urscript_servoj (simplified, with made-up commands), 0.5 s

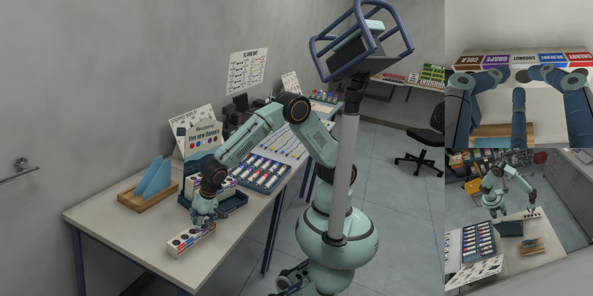R joints -52 33 94 -19 45 16, 352 412 88, 14 -3 -99, 66 75 7, 26, tips 0 -21 147, 18 10 146, -18 11 147. Torso joints 278. Base. Camera -112 1261 853, 40 -82 -41, -87 -48 11
servoj([-0.9029, 0.5835, 1.6492, -0.3331, 0.7900, 0.2808])
rq_move(209)
set_thumb([0.000, -0.021, 0.147])
set_index([0.018, 0.010, 0.146])
set_middle([-0.018, 0.011, 0.147])
set_torso([0.278])
set_base([0.000, 0.000, 0.0000])

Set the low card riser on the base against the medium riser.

servoj([-0.9102, 0.6007, 1.6312, -0.3252, 0.7917, 0.2742])
rq_move(208)
set_middle([-0.019, 0.011, 0.148])
